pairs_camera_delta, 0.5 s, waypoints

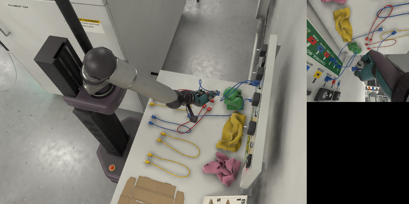R 274 -37 1146, 90 -40 17, 1 39 92, 0, tips 13 37 124, 16 58 125, 7 45 63, -10 42 56, -22 42 51. Base. Camera 1276, -14 -50 -85

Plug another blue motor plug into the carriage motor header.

position x=+107 y=+20 z=+55 rotation rx=-0.3 ry=+0.0 rz=+0.2 thumb thumb_x=+5 thumb_y=+21 thumb_z=-8 index index_x=+4 index_y=-20 index_z=-9 middle middle_x=+0 middle_y=+0 middle_z=+0 ring ring_x=+0 ring_y=+0 ring_z=+0 little little_x=+0 little_y=+0 little_z=+0 | base forward=+0 left=+0 turn_left=+0.0
